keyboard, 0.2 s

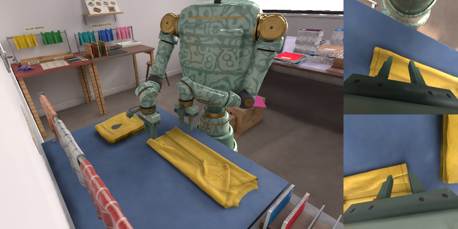R -121 553 784, -1 100 0, -64 -1 77, 42. L 48 560 849, 0 100 -1, 76 -1 -65, 42. Base. Camera 1376, -2 50 87, 100 4 0

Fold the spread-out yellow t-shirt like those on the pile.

R> d4 f7 s4 e1 L> a26 f3 w12 e6
